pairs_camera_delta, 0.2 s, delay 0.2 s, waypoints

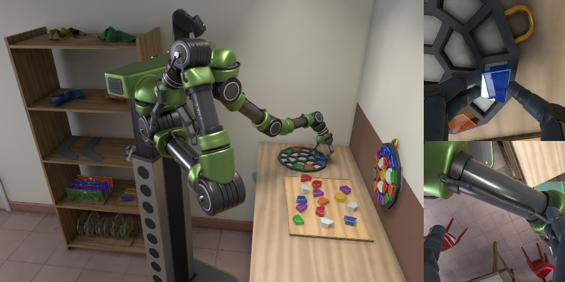R -106 -23 937, 2 89 46, 87 22 -45, 126, tips 0 -75 146, 12 74 147, -12 74 147. L 642 87 1978, 2 89 46, 91 18 -38, 30, tips 0 24 145, 12 -23 146, -12 -23 147. Base. Camera 1855, -2 -89 -46

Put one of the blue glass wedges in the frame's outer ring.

R: position x=+0 y=+0 z=+0 rotation rx=+0.0 ry=+0.0 rz=-0.1 | L: position x=+1 y=+17 z=+9 rotation rx=-0.1 ry=+0.4 rz=-0.1 grip=+9 thumb thumb_x=+0 thumb_y=+5 thumb_z=+1 index index_x=+0 index_y=-5 index_z=+0 middle middle_x=+0 middle_y=-5 middle_z=+0 | base forward=+0 left=+0 turn_left=+0.0
